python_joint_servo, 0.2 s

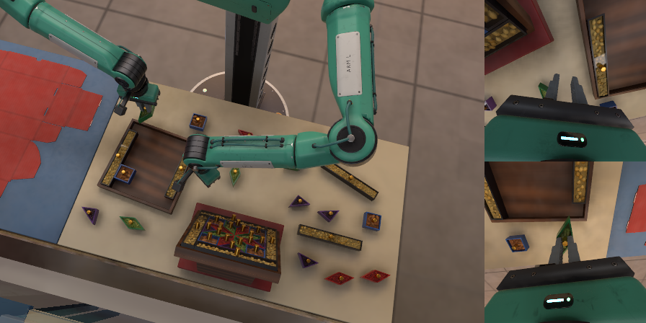R joints 76 46 -113 125 -119 70 -103, 389 -183 107, 0 0 -100, 17 -99 0, 11. L joints 77 25 -108 97 73 -69 50, 531 74 88, 2 1 -100, -46 -89 -1, 24. Torso joints 789. Base. Camera 806 247 1139, -33 -7 -94, -35 93 5
right.servo_j([1.318, 0.804, -1.969, 2.190, -2.076, 1.224, -1.798])
right.gripper.move(0.011)
left.servo_j([1.336, 0.435, -1.888, 1.688, 1.272, -1.197, 0.872])
left.gripper.move(0.024)
torso.move(0.789)
base.move(0.000, 0.000, 0.000)

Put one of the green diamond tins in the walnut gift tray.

right.servo_j([1.333, 0.776, -1.967, 2.155, -2.047, 1.216, -1.881])
right.gripper.move(0.000)
left.servo_j([1.341, 0.555, -1.899, 1.742, 1.262, -1.177, 0.818])
